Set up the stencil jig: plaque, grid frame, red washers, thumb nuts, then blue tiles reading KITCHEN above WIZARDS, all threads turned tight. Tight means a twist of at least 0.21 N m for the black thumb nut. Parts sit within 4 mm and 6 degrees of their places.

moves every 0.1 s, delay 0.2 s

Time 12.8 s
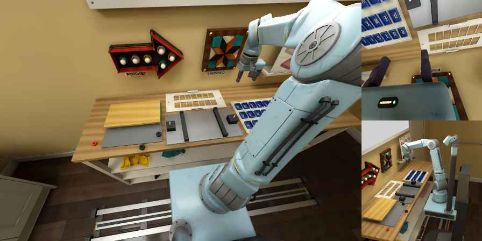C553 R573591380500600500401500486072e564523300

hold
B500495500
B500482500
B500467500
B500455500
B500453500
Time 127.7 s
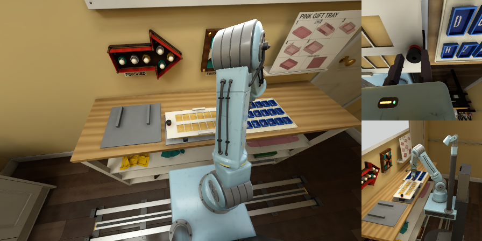C553 R583638364500600501595500530038e535533324

R549492504500466500500
R558498504499460500500
R558501504499459499500
R560502504500457499500
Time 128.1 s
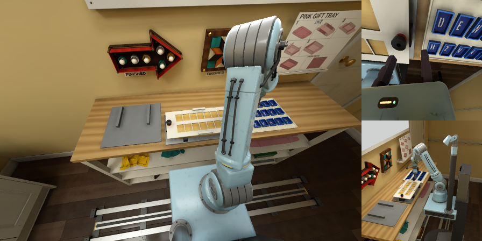C553 R597632365499600501579500561057e548533325

R561502504500456500500
R561503504500456500500
R557507504500459500500
R543518503500469500500
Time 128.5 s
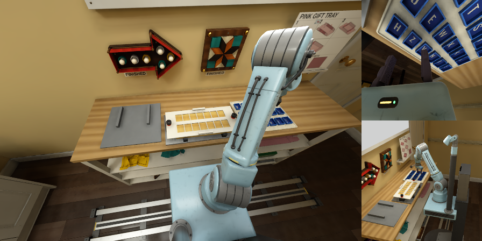C553 R624632367499600500526500596057e570539329

R527528502500480499500
R512529501500490499500
R504522500
R500512500
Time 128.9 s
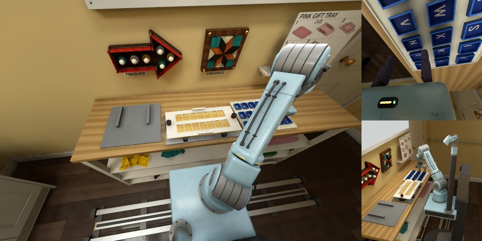C553 R640641368500600500485500599057e583547331

R500503500500500500500
R500500500
hold
R499502500
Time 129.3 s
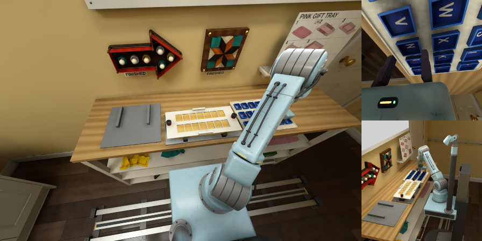C553 R641645369500600500484500599057e584548333

R500507500
R500513500501501499500
R501515500501502499500
R500513499500502500489
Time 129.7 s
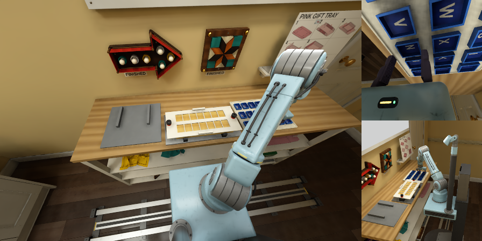C553 R641648369500600500485500599057e584549333

R500507500
R500502500500500500500
hold
R499497500
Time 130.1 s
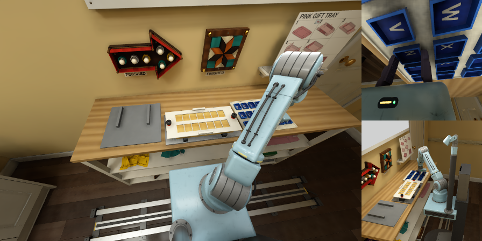C553 R641652368500600500486500599050e585551334

R498485501500500500496
R493474501
R474472503
R453477505
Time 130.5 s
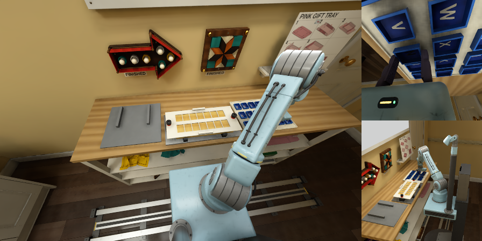C553 R640648369500600501486500599050e584550334

R441482507
R439486507
R437487507
R437487507
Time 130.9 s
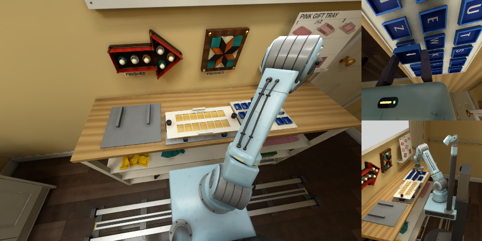C553 R617638371501600501486500599049e566538328

R436489507
R436492507
R437495507
R439498507
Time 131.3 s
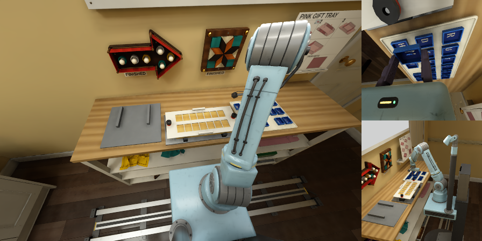C553 R589633374501600500486500599049e551531322

R444503506
R454507505
R472514503
R489517502
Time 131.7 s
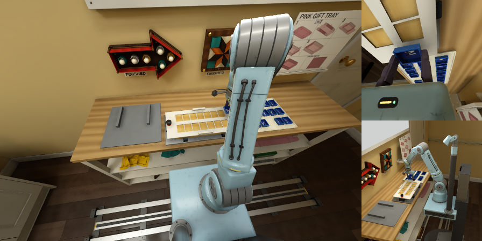C553 R567633376501600500486500599049e541529320

R498512501
hold
hold
hold
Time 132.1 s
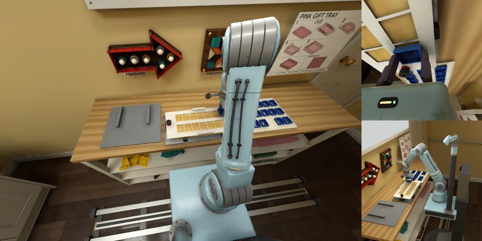C553 R562639377500600500486500599049e538531323

R500501499
R500503499499500501500
R500504499
R500505500
R500505500
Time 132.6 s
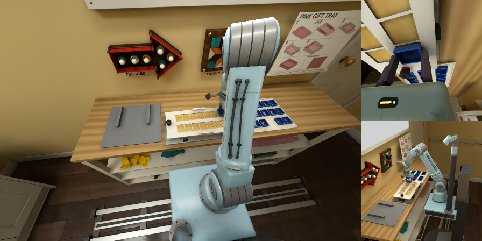C553 R562640376499600499486501599049e539532323

R501505500
hold
R500501500
hold
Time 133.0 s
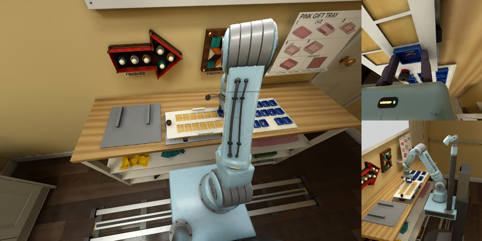C553 R562642376499600499486501599049e539532324

hold
R500500500500500500510
R500500500500500500504
hold
hold
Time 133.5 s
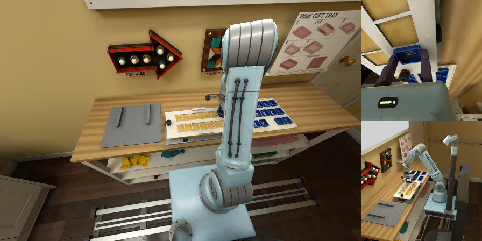C553 R562642377500600499486501599058e539532325

R500498500
R500488501
R503478502500500500504
R521478503
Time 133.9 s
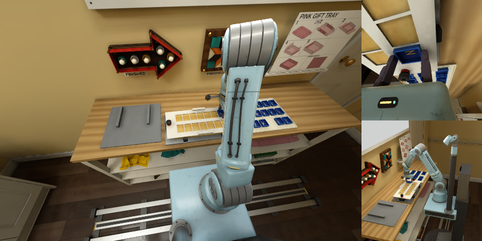C553 R562640377499600499486501599054e539532323

R542484506
R557493507500500500500
R560501507
R561508508
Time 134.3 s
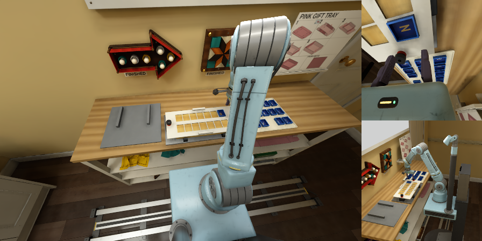C553 R577632379500600499486501599058e545531323

R560515508
R556520507
R551523506501500499500
R535522505
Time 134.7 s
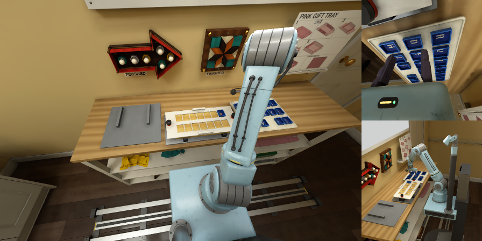C553 R603638382499600499486501599058e559539333

R517518503
R505511501
R501504500
hold
